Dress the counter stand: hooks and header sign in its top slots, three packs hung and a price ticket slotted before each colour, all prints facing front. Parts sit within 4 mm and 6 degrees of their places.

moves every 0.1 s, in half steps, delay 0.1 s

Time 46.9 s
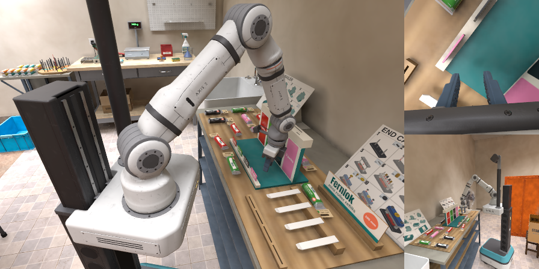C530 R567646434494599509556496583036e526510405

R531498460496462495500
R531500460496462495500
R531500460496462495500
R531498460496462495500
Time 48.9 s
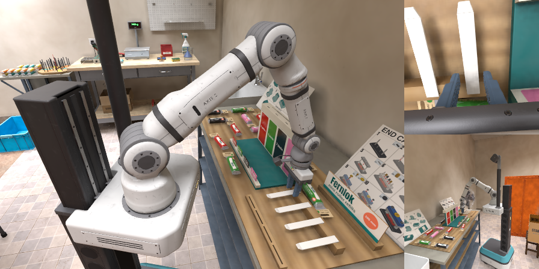C530 R585657410500600499482501598036e538519395

R500510500
hold
hold
R500500500500500500464
hold
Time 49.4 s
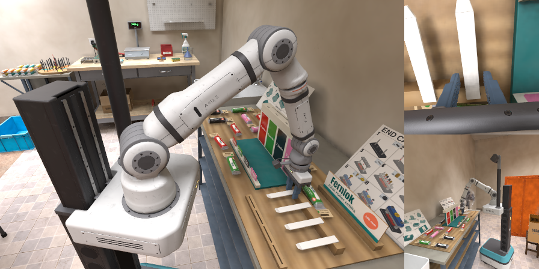C530 R585660410500600499482501598036e539521396

hold
hold
hold
hold
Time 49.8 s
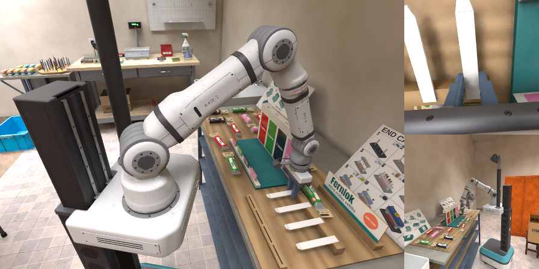C530 R585660410500600499482501598021e539521396

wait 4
R498474499
R497446501
R495420504
R490408510
